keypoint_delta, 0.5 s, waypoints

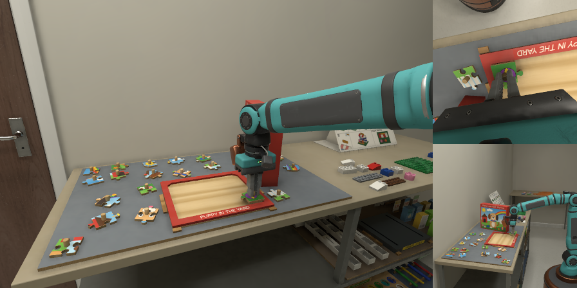R 116 354 617, 0 100 0, -92 0 -39, 10. Camera 400, 0 31 95, 100 -1 0

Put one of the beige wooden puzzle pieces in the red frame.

R500511502490499495509499503
